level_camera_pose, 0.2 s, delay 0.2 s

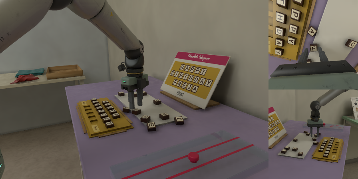R -4 272 735, 0 100 -1, 70 1 71, 36. Camera 322, -1 27 96, 100 4 0
R499568434500600499570501571036

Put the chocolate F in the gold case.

R499568434500600500570500572036
